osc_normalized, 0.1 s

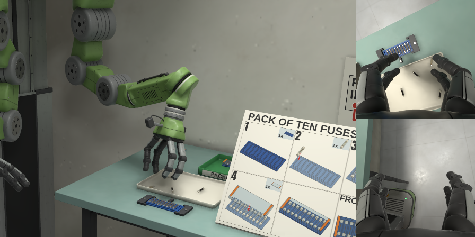R 321 -320 56, 53 20 -82, 15 -98 -13, 126, tips 18 -74 147, 18 74 147, -18 74 147, -18 -74 147. L 503 70 71, 4 -36 -93, -97 21 -12, 72, tips 18 44 146, 18 -44 147, -18 -44 146, -18 44 146. Base. Camera 1387 -953 590, -61 75 -26, 77 64 4

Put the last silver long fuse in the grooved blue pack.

[0.000, 0.000, 0.000, 0.000, 0.000, 0.000, -1.00, 0.000, 0.000, 0.000, 0.000, 0.000, 0.000, 0.000, 0.000, 0.000, 0.000, 0.000, 0.000, -0.050, -0.015, -0.025, -0.021, 0.034, 0.000, 0.12, 0.000, -0.025, -0.031, 0.000, 0.031, -0.050, 0.000, 0.031, -0.050, 0.000, -0.037, -0.050, 0.000, 0.000, 0.000]
